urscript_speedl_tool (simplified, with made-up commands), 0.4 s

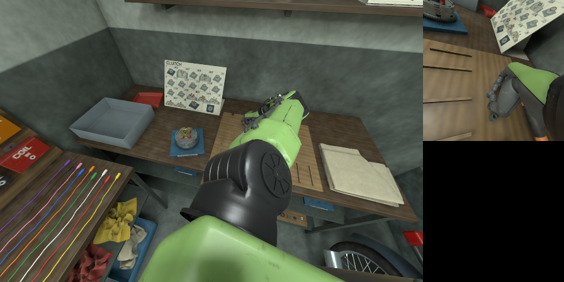R 226 650 613, -5 99 -13, -72 6 69, 0, tips 18 35 107, 19 56 108, 7 44 68, -10 42 60. Base. Head -66 52. Camera 673, 0 79 61, 100 0 0

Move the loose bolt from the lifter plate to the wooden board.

speedl(in_tool([0.000, 0.000, 0.000, 0.00, 0.00, 0.00]), a=5)
rq_move(244)
set_thumb([0.000, -0.013, 0.001])
set_index([-0.001, 0.014, 0.003])
set_middle([0.000, 0.000, 0.000])
set_ring([0.000, 0.000, 0.000])
set_base([0.000, 0.000, 0.000])
set_head([0.00, 0.00])
